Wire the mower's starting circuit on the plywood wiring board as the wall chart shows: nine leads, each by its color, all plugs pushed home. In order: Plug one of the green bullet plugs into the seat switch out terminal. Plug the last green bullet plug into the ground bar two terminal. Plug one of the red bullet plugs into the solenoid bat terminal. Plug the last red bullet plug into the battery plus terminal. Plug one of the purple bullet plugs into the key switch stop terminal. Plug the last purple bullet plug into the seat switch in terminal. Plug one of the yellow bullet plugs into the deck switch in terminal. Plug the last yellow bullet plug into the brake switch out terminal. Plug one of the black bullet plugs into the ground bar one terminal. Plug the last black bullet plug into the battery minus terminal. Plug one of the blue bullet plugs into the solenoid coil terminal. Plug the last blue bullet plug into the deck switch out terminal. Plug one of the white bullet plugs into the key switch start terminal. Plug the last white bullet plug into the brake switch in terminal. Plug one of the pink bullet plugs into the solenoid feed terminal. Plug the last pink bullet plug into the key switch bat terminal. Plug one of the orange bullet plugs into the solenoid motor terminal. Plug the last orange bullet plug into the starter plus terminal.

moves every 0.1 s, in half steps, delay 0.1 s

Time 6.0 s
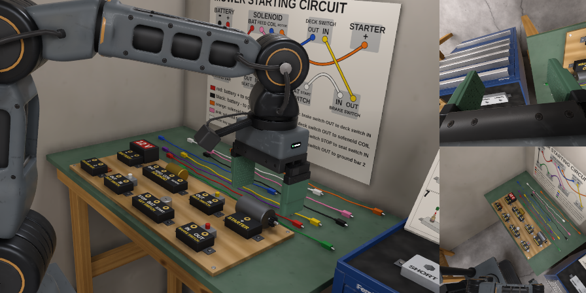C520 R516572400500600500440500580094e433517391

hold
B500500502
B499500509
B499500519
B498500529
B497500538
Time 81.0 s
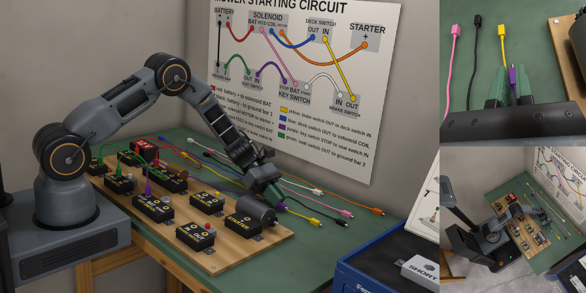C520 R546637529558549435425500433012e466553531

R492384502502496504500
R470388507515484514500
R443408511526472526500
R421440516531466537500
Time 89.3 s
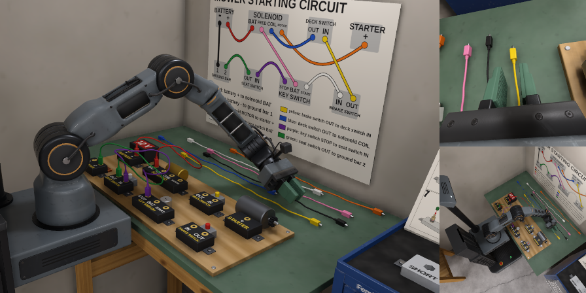C520 R556633524559548435426500433022e469555527

R521512475
R529518466502502501500
R537522462502502501500
R537522462500502500500
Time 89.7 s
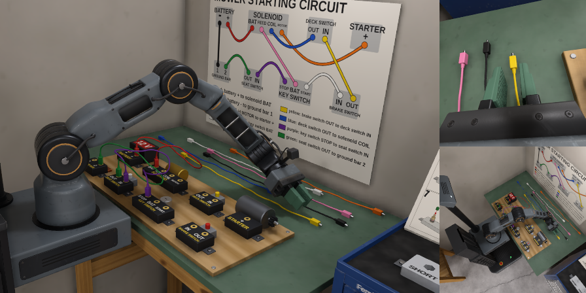C520 R562636517558549435425500434022e473559524

R526522471
R514522483
R507520493500500500500
R505518496
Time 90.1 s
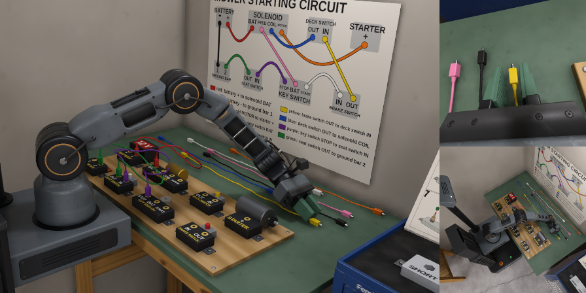C520 R566641513557549434425500434022e477564522

R501510498
hold
hold
R500504500500500500478
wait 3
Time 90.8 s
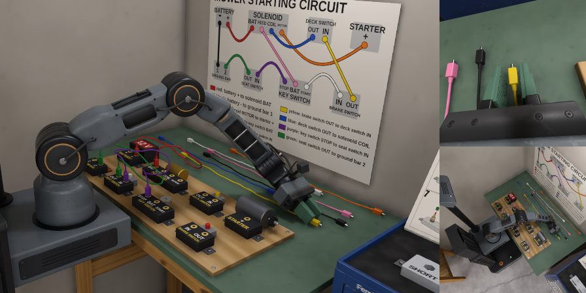C520 R566642513558548434425500434021e477564522

hold
hold
hold
hold
R498492499
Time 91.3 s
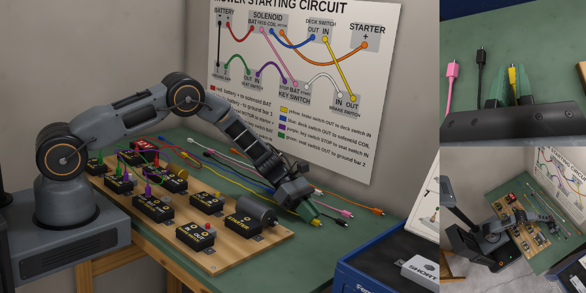C520 R567642513558548434425501434012e477565522

R498476499
R500448500
R500424500
R500398500
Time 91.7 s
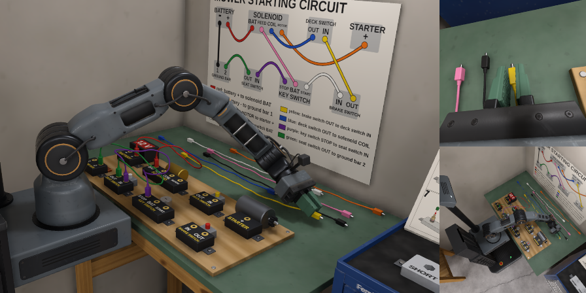C520 R566635513557549434425500434012e475561522

R496382500503502502500
R478390498516508515500
R456412495532516528500
R438444496545520534500
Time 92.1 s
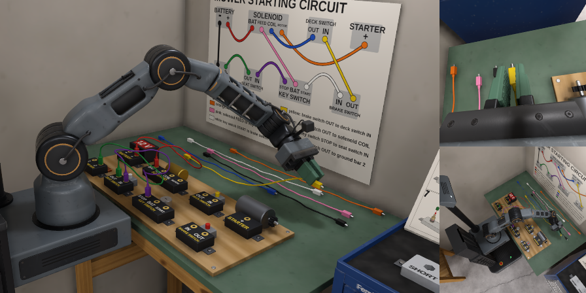C520 R561610512548562438421500439012e466544517

R425470499553522536500
R406486502556522538500
R391488503558522535500
R376488504559524533500
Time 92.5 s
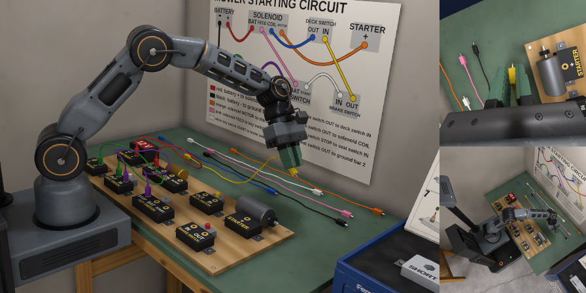C520 R542605513521591464413501451012e455533509

R371490505560524532500
R375498505562524530500
R387504506564522527500
R404514505563522524500
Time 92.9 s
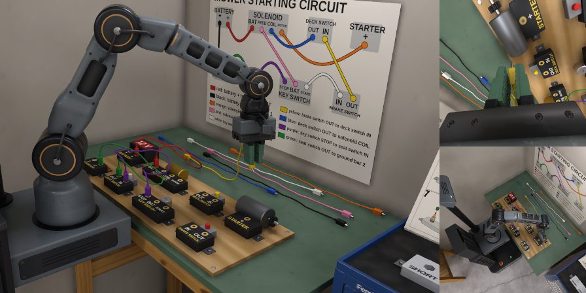C520 R517604514499600505406501467012e440523500

R419522505561522520500
R437528505553520517500
R453530503542514513500
R472530503525508506500
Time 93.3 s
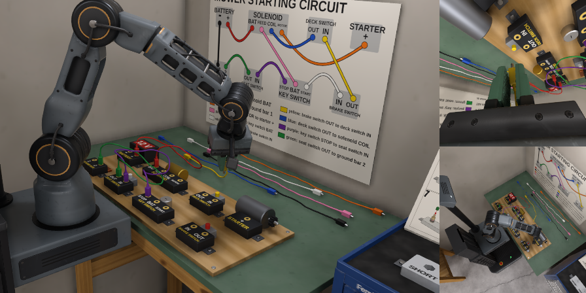C520 R503609515491590543402500480012e435521495

R487526501511504502500
R496514500
R498506499
hold
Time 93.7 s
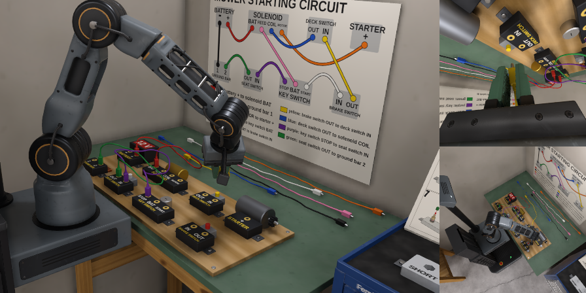C520 R501613515491587548402500482012e436521495

hold
R500516507
R497534515
R497556524
R494568527
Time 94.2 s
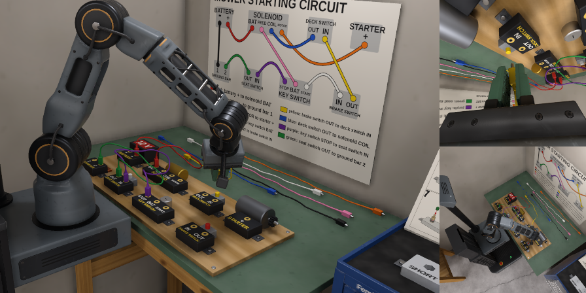C520 R501618517491588548402500482012e440523496

R496562521
R499542513
R500524504
R499514502
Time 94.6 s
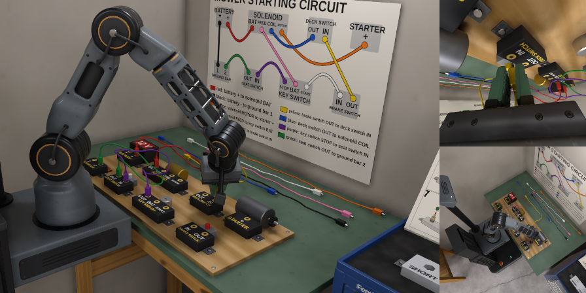C520 R500628521491588548402500482012e445525497

R500512500
R500512500
R500514500
R500516500
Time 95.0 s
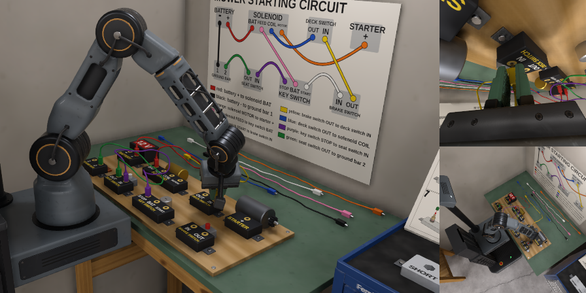C520 R500631521491587548402500482012e447526497

R500518500
R500520500
R500520500
hold
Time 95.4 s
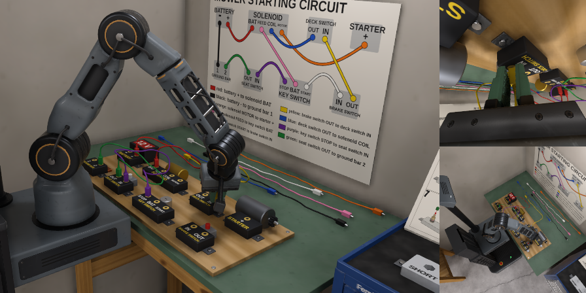C520 R500633521491587549402500482012e449527496

R497512501497500501500
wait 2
R499508502
R499506502497500501510
R499504502497500501506
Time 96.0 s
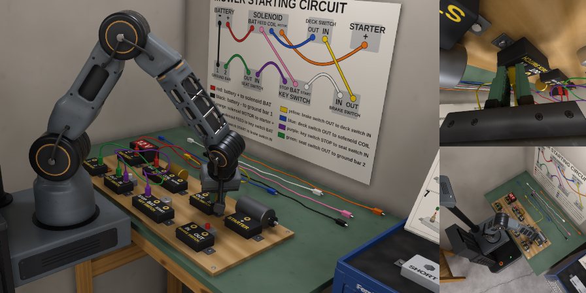C520 R500633521491587549402500482012e449527496

hold
hold
R499500497
R500488496
